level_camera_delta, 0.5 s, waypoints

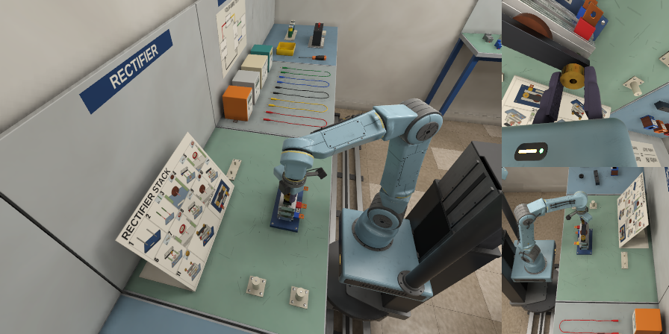R 111 648 476, 1 100 0, 51 0 -86, 29. Base. Camera 1684, -2 73 69, 100 3 0

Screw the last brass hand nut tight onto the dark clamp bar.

R486500499501611501471 B500500500
